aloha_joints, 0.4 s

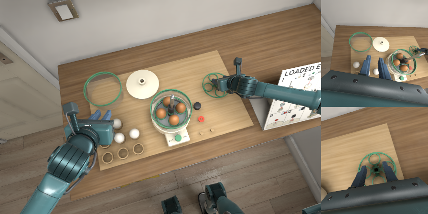R joints 92 42 -113 89 -124 47 67, 629 -233 928, 61 0 -79, 0 -100 -1, 46. L joints 115 70 -98 118 -100 59 34, 518 260 1155, 68 -23 -69, -32 -95 0, 22. Torso joints 422. Base. Camera 293 134 1682, 35 -8 -93, -28 -96 -2
[2.004, 1.225, -1.717, 2.052, -1.739, 1.038, 0.596, 0.20, 1.612, 0.733, -1.965, 1.552, -2.171, 0.820, 1.161, 0.42, 0.422, 0.000, 0.000, 0.000]

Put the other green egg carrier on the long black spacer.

[2.009, 1.228, -1.713, 2.051, -1.737, 1.051, 0.601, 0.20, 1.607, 0.729, -1.964, 1.546, -2.177, 0.819, 1.166, 0.42, 0.422, 0.000, 0.000, 0.000]
